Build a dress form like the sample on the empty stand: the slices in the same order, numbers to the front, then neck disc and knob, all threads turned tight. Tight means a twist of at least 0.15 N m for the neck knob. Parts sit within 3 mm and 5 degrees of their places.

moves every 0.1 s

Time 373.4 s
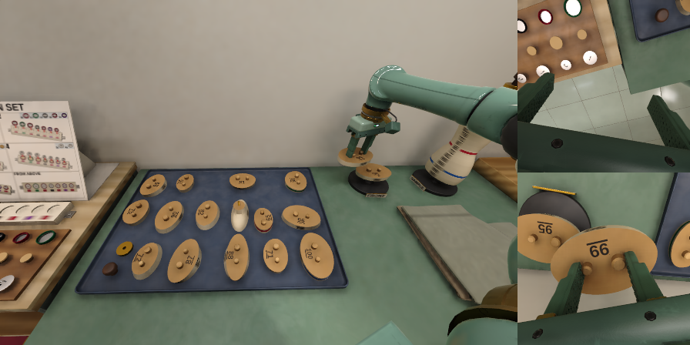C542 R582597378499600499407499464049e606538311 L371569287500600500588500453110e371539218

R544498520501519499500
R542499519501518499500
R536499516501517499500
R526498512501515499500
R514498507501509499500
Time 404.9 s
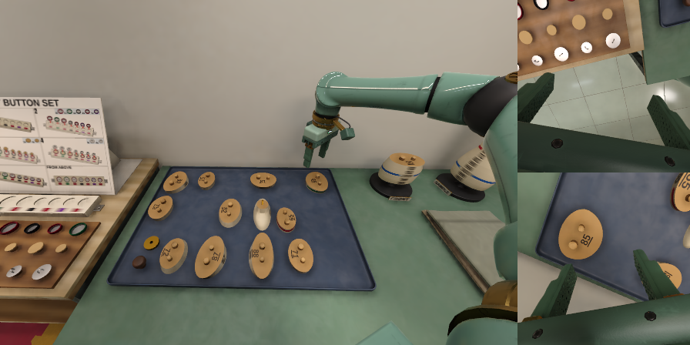C542 R543599371501600500427501432068e591531319 L371569287500600500588500453110e371539218

R435508481500481501500e464500515
R436507479500482501500
R438508477500482501500
R438508476500481501500
R439508474500481501500
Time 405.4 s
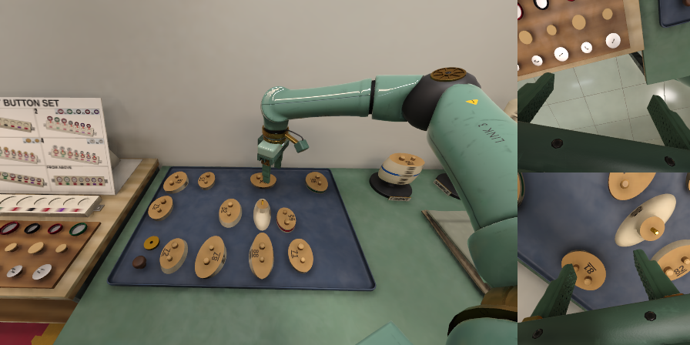C542 R512603361500600500452500412068e570532326 L371569287500600500588500453110e371539218

R439508472500482500500
R443513472500482500500
R449522473500481501500e457514500
R462530478500482501500
R479534486501484501500
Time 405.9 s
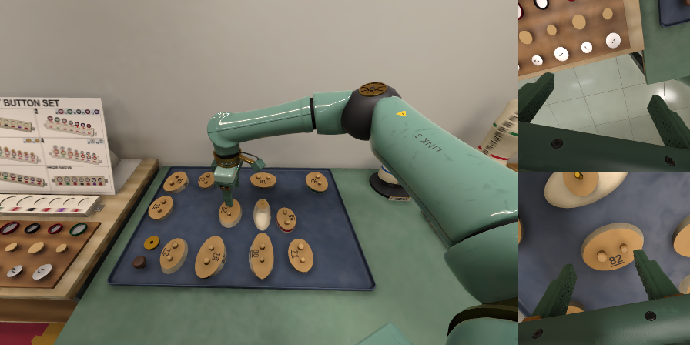C542 R480614346501600500488500401068e547539327 L371569287500600500588500453110e371539218

R492527494501489501500
R499513499500495501500
hold
hold
hold
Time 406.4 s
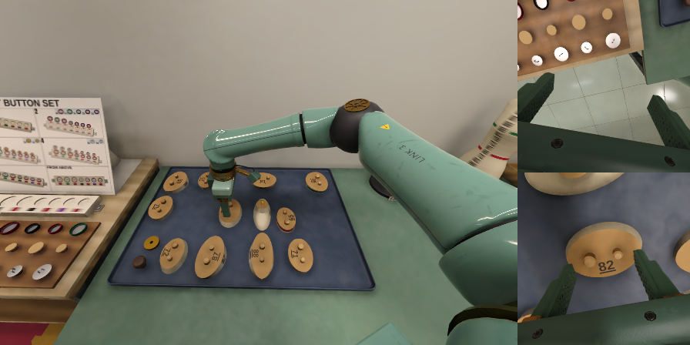C542 R478621344500600500498500400068e545544327 L371569287500600500588500453110e371539218

R501507500501500500500
R501513501
R501513501500499500500
R500509500
hold
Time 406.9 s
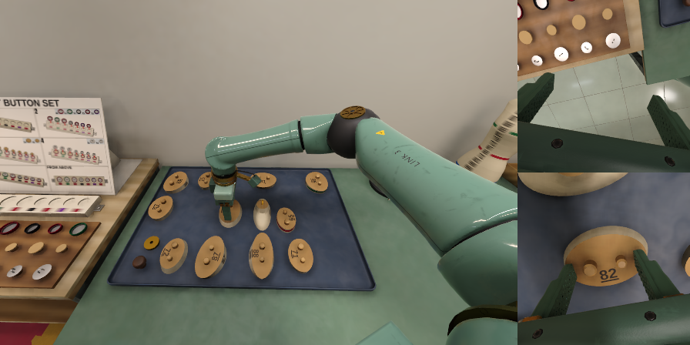C542 R478626345500600500499500400068e544547327 L371569287500600500588500453110e371539218

hold
hold
R501500500500500500460
R501500500500500500460
R500500500500500500460
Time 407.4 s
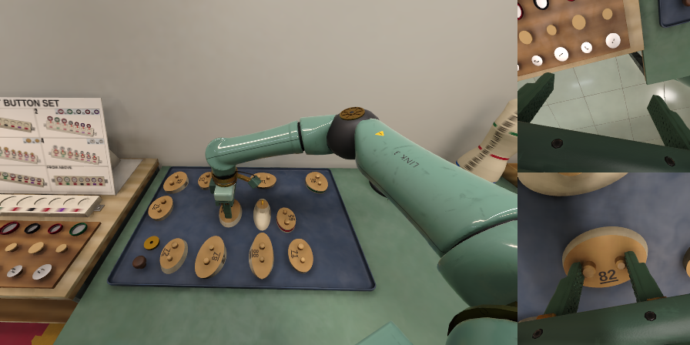C542 R478627345500600500499500400049e544547327 L370569287500600500588500453110e371539218

R500499500500500500490
R500493499500500500490
R500482499500500500490
R502470500
R504461502
